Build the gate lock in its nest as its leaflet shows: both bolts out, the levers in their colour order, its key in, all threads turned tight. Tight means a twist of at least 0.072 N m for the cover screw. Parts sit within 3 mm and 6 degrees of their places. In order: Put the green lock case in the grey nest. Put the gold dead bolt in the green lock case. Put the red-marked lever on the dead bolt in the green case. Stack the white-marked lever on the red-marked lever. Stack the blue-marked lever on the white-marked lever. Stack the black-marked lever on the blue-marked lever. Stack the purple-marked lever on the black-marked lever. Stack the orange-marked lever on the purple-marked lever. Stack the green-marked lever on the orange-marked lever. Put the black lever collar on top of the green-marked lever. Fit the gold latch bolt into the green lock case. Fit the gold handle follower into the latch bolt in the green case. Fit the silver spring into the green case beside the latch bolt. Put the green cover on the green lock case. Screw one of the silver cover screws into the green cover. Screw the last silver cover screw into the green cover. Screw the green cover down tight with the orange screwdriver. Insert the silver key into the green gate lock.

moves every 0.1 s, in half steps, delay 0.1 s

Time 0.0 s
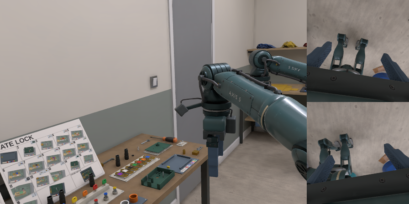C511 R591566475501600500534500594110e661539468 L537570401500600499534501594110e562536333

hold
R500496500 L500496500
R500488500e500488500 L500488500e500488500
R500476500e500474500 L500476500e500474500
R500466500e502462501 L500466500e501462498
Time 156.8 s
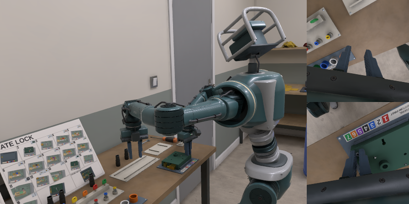C511 R541638572500600501413501450008e579569635 L477610511500600501597500525030e511551443

R500500500498622501500
R500500500498622501500
R500500500498622499500
R500500500498622499500
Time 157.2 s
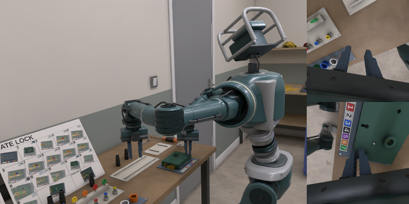C511 R541638572500600501406500535008e581575635 L477610511500600501597500525030e511551443

R498500499498622501500e507522498
R498500499498622501500
R498500499498622501500
R498500499498622499500
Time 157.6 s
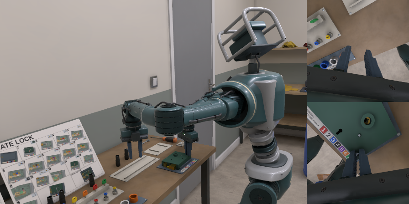C511 R541638572500600500468500595008e582580634 L477610511500600501597500525030e511551443

R498500499498620499500
R498500501498622499500
R498500501499620502500e510526492
R498500501499620502500
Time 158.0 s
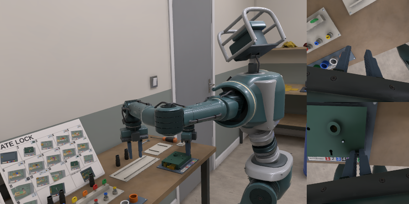C511 R541638571500600500552499585008e584587632 L477610511500600501597500525030e511551443

R499500502498622501500
R499500502498622501500
R499500504499622502500e512534487
R499500504500614500500
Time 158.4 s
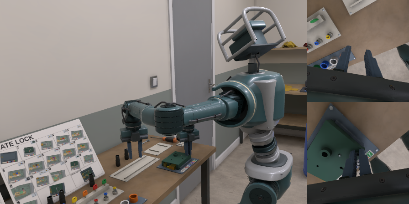C511 R541638571500600500599500515008e587594629 L477610511500600501597500525030e511551443

R499500504500574500500
R499500504499528502500
hold
hold
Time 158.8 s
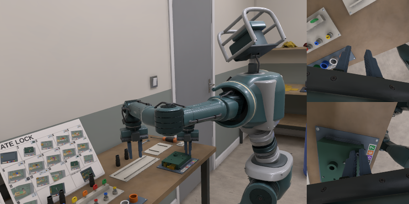C511 R541638571500600500598500482008e588597628 L477610511500600501597500525030e511551443

R499500504502450501510
R499500502502402501506e486464519
R499500502502380501500
R500500500502376501500
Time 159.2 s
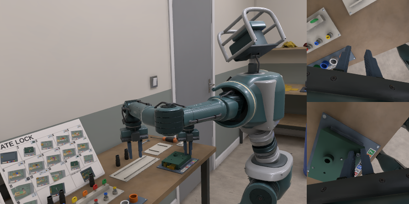C511 R541638572500600500593500537014e586592630 L477610511500600501597500525030e511551443

R501500498502378501500
R500500500502380501500
R500500500502380501500e489462511
R500500500500380500500
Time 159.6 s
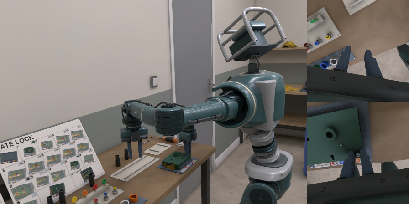C511 R541638572500600501530499595014e584585633 L477610511500600501597500525030e511551443

R500500500500380500500
R500500500502378501500
R500500500502378501500
R501500498502378501500
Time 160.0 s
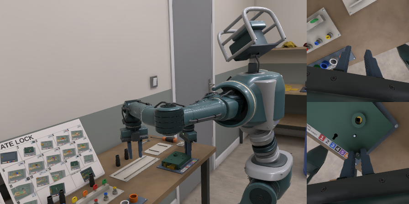C511 R541638572500600500446500584014e582579634 L477610511500600501597500525030e511551443

R501500498502380501500e489468503
R500500500502380501500
R500500500502380501500
R500500500502380501500
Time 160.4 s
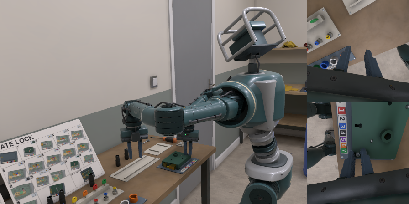C511 R541638572500600500401500512014e580573635 L477610511500600501597500525030e511551443

R500500500502380501500
R500500500502380501500
R500500500502378501500e492476498
R500500500502378501500
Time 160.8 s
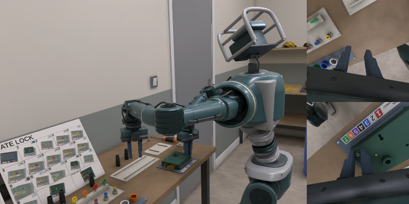C511 R541638572500600500428500431014e579568635 L477610511500600501597500525030e511551443

R500500500502380501500
R500500500502378501500
R500500500502378501500
R500500500502378501500e494476498
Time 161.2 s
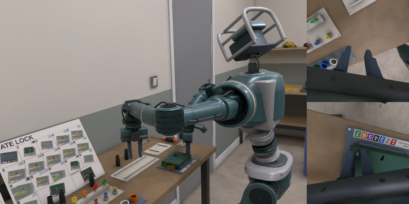C511 R541638572500600501508501400014e578565635 L477610511500600501597500525030e511551443

R500500500500380500500
R500500500501388498500
R500500500502430501500
R500500500500474500500
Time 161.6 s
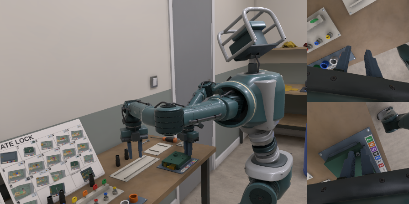C511 R541638572500600501573500431014e577561634 L477610511500600501597500525030e511551443

R500500500500496500500
R500500500500500500500
R500500500500508500486
R500500500500548500500
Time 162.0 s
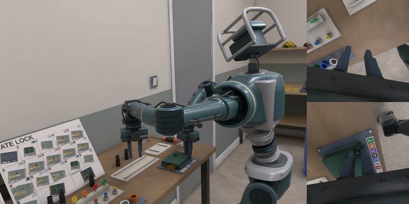C511 R541638572500600500573500431009e577561634 L477610511500600501597500525030e511551443

R500500500498594499500
R500500500498616499500
R500500500498622499500e502510501
R500500500498620499500
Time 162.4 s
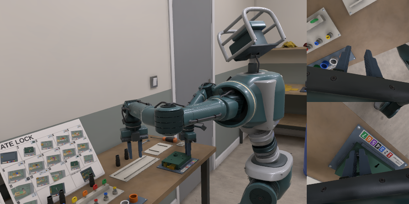C511 R541638572500600500506500400008e578564635 L477610511500600501597500525030e511551443

R500500500498622499500
R500500500498622499500
R500500500498622499500
R500500500498620499500
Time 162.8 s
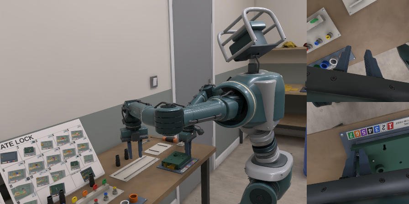C511 R541638572500600501427500432008e579568635 L477610511500600501597500525030e511551443

R500500500498622499500
R500500500498622501500
R500500500498622501500e506518500
R500500500498620499500
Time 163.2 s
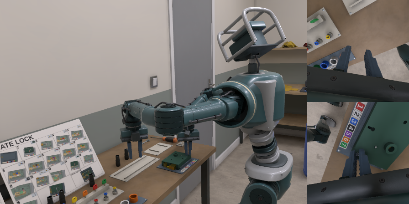C511 R541638572500600500401500513008e580573635 L477610511500600501597500525030e511551443

R500500500498622499500
R500500500498622501500
R498500499498622501500
R498500499498620499500e507524496
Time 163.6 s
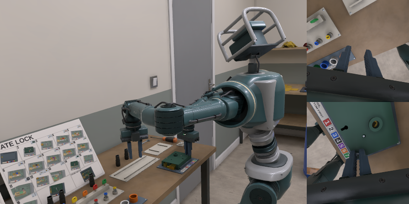C511 R541638572500600500447500585008e582579634 L477610511500600501597500525030e511551443

R498500499498622499500
R498500499498622499500
R498500501498620501500
R499500502498620501500
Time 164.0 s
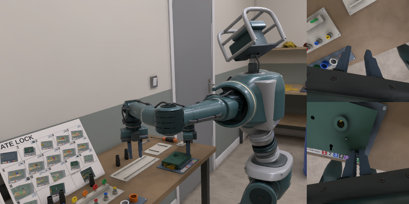C511 R541638572500600500532500595008e584585633 L477610511500600501597500525030e511551443

R499500502498622499500e510528492
R499500502498622499500
R499500502500622500500
R499500502500620500500
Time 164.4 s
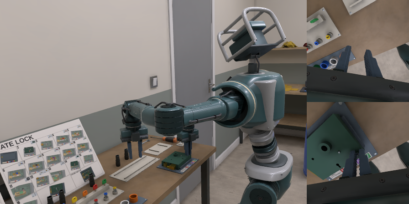C511 R541638571500600500594500535008e586592630 L477610511500600501597500525030e511551443

R499500502500612500500
R499500504499572502500
hold
hold
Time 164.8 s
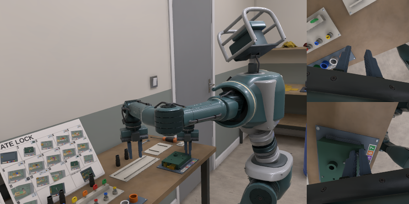C511 R541638571500600500598500482008e588597628 L477610511500600501597500525030e511551443

R499500502500500500500
hold
R499500502502498501510
R499500502502492501506e496490505
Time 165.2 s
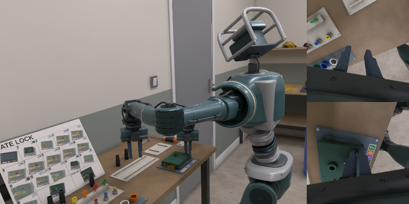C511 R541638571500600500598500481008e588597628 L477610511500600501597500525030e511551443

R499500502500480500500e495486509
R500500500500444500500
R500500500502408501500
R500500500502390501500
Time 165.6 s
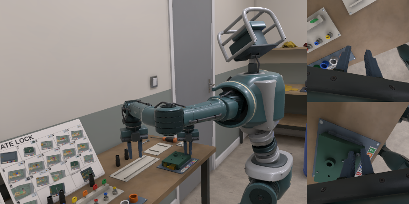C511 R541638572500600501598500519014e587593630 L477610511500600501597500525030e511551443

R501500498500386500500
R501500498500386500500e488464513
R500500500502384501500
R500500500502386501500
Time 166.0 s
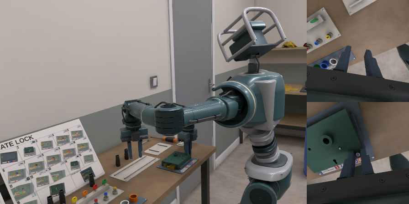C511 R540638572499600500551500586014e584586633 L477610511500600501597500525030e511551443

R502500501502386499500
R500500500502386501500
R500500500500386500500e490470506
R500500500500388500500
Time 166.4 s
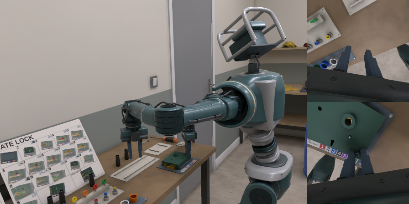C511 R541638572500600500471500596014e582580634 L477610511500600501597500525030e511551443

R500500500502386501500
R501500498502384501500
R500500500502386501500e489470501
R500500500502386501500
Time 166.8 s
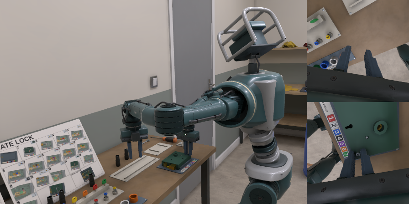C511 R541638572500600500410500543014e581574635 L477610511500600501597500525030e511551443

R500500500502386501500
R500500500502384501500
R500500500502384501500
R500500500502386501500
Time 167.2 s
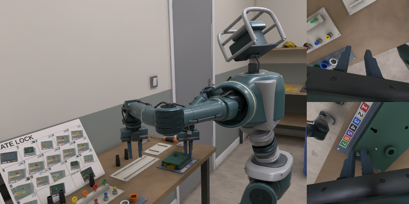C511 R541638572500600500407500462014e579570635 L477610511500600501597500525030e511551443

R500500500502386501500
R500500500500386500500e494478498
R500500500502384501500
R500500500502386501500
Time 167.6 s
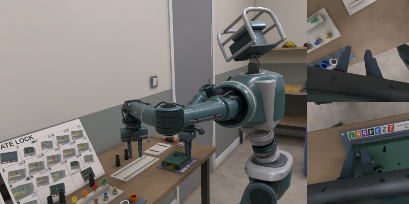C511 R541638572500600500466500406014e578566635 L477610511500600501597500525030e511550443

R501500498502394501500
R498500499500432500500
R500500500500474500500
hold
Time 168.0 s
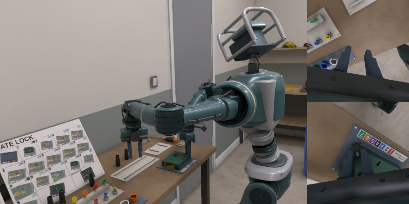C511 R541638572500600500517500401014e577564634 L477610511500600501597500525030e511551443

hold
R500500500500548500486
R500500500498594499500e502508501
R500500500498616499500
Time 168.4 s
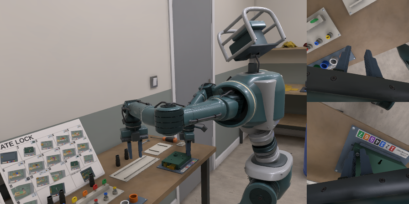C511 R541638572500600501484500401008e578565635 L477610511500600501597500525030e511551443

R500500500498618499500
R500500500498618499500
R500500500498618499500
R500500500498618499500
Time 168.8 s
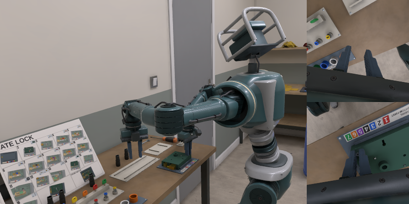C511 R541638572500600501415500448008e579569635 L477610511500600501597500525030e511551443

R500500500498616499500e506516502
R500500500498616499500
R500500500498618499500
R500500500498618501500
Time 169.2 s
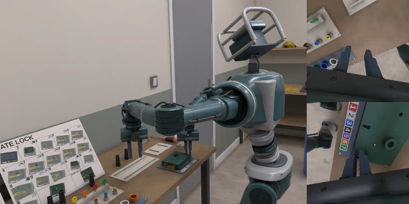C511 R541638572500600500405500530008e580573635 L477610511500600501597500525030e511551443

R499500502498618501500
R499500502498618499500
R499500502498618499500e507520498
R500500500500618500500
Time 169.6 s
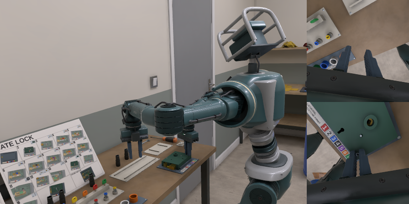C511 R541638572500600500460500592008e582579634 L477610511500600501597500525030e511551443

R500500500498618499500
R500500500498618499500
R499500502498618499500
R499500502500616500500
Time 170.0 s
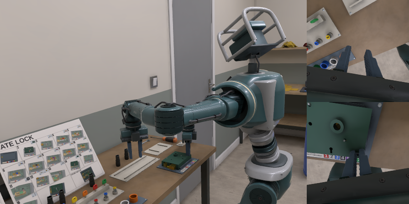C511 R541638572500600500542500591008e584585633 L477610511500600501597500525030e511551443

R499500502500610500500e508526492
R500500500500572500500
hold
hold
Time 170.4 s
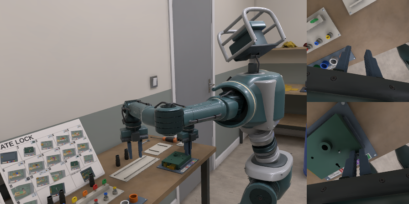C511 R541638572500600501582499557008e585589631 L477610511500600501597500525030e511551443

hold
R500500500498544499500
R500500500498588499500
R500500500498608501500e513530489
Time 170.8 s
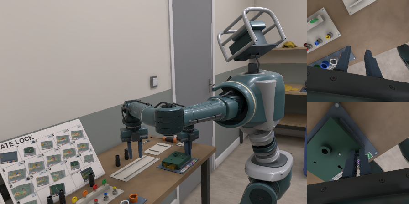C511 R541638572501600500595499530008e586592630 L477610511500600501597500525030e511551443

R500500500499602502500
R500500500500564500500
R500500500500524500500
hold
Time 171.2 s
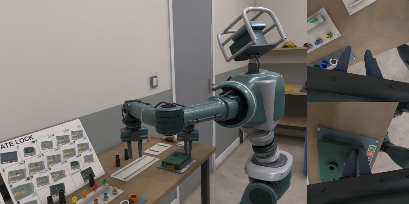C511 R541637572500600501598500482007e588596628 L477610511500600501597500525030e511551443

hold
R498500499500500500510
R498500499500500500507
hold
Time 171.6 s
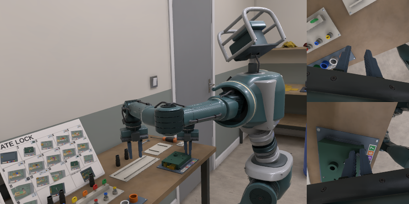C511 R541637572500600500598500482014e587596628 L477610511500600501597500525030e511551443

hold
R502490501
R502472501
R500462515500484500500
R497468541500452500500e504462536
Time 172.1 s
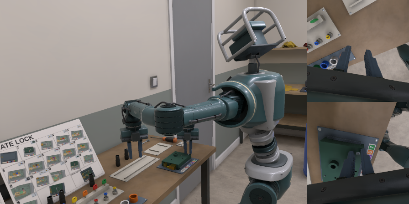C511 R541634572500600500599500483014e587594630 L477610511500600501597500525030e511551443

R494482567500426500503e517446559
R494492583502408501500e527448561
R495498588502402501500e535456555
R494500590502398501500
